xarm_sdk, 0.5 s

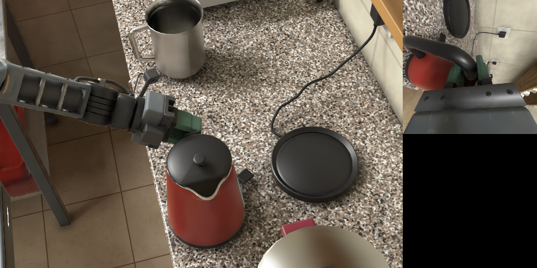R 584 109 178, 86 -27 -44, 46 1 89, 27. Camera 509 -594 1121, 8 59 -80, 97 -23 -8
arm.set_servo_cartesian([583.6, 109.1, 177.5, 116.1, 7.7, 76.3])
arm.set_gripper_position(246)

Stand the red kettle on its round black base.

arm.set_servo_cartesian([607.4, 115.9, 228.8, 112.6, 9.8, 77.8])
arm.set_gripper_position(2)
